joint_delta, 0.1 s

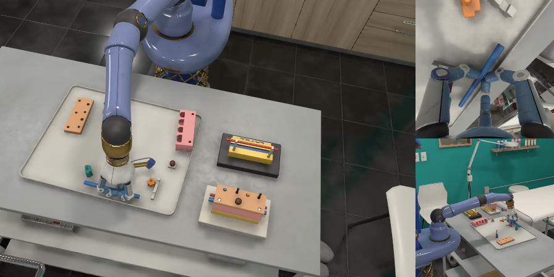R joints 12 73 43 41 -46 63 19, 762 17 821, 23 -1 -97, 97 -3 23, 7, tips 0 -17 133, 6 6 132, -7 6 133. Torso joints 485. Base. Camera 1162 271 1805, -56 -3 -83, -20 98 9

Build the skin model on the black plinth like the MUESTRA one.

R504483539487476545491493t500505497i497496497m503496496 B500500500
